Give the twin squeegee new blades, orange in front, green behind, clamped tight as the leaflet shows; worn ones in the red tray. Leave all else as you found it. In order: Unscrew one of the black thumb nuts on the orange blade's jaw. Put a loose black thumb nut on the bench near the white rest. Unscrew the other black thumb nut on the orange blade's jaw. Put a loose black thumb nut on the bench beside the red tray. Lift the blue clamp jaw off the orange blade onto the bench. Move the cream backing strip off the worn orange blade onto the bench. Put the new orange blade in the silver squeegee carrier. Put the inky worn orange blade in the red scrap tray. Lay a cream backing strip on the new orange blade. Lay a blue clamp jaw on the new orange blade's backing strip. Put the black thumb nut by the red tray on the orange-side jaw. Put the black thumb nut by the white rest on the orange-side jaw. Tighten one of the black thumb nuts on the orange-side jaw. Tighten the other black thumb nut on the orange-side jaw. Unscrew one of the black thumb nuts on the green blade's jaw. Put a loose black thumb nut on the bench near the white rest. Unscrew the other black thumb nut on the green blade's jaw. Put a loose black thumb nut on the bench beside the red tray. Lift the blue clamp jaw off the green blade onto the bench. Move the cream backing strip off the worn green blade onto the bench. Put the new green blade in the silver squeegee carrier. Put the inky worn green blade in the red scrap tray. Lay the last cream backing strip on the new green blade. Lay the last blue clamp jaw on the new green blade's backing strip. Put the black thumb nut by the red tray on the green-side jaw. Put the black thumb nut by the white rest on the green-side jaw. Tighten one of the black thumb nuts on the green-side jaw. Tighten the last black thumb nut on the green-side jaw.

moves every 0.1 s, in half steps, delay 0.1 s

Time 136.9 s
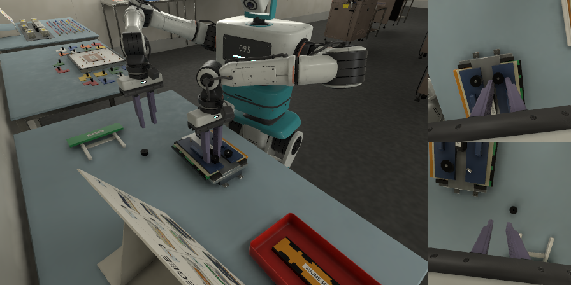C536 R444613435500600500420500440032e432537509 L499623401500600500420500441029e572545385

L539498454e547498491
L529500459
L500500482
L470500517
L461500546
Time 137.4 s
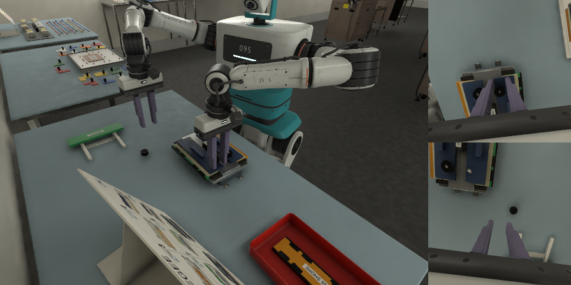C536 R444613435500600500420500440032e432537509 L503623394500600500420500440030e578546384

L475500541
L500500520
L528500483
L539498454e545500491
L529500457e529498495
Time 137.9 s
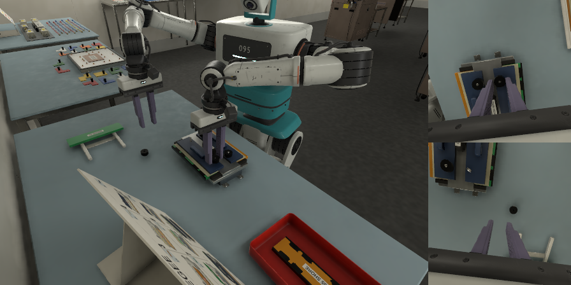C536 R443613435500600500420500440032e432537509 L502623398499600500419499441029e574545384

L500500480
L472500519
L460500548
L473500543
L500500518
